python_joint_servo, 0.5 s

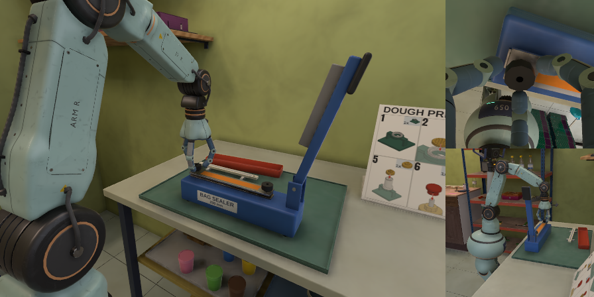R joints 15 7 108 2 59 107, 409 -107 127, 0 0 -100, -54 -84 0, 38, tips 0 -27 146, 24 13 146, -24 13 146. Torso joints 298. Base. Camera -266 -315 423, 93 17 -33, 19 -98 1
arm.servo_j([0.260, 0.129, 1.878, 0.034, 1.026, 1.869])
arm.gripper.move(0.038)
arm.move_thumb(0.000, -0.027, 0.146)
arm.move_index(0.024, 0.013, 0.146)
arm.move_middle(-0.024, 0.013, 0.146)
torso.move(0.298)
base.move(0.000, 0.000, 0.000)

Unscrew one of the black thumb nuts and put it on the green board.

arm.servo_j([0.260, 0.131, 1.881, 0.032, 1.021, 2.856])
arm.gripper.move(0.027)
arm.move_thumb(0.000, -0.020, 0.146)
arm.move_index(0.018, 0.010, 0.146)
arm.move_middle(-0.018, 0.011, 0.146)
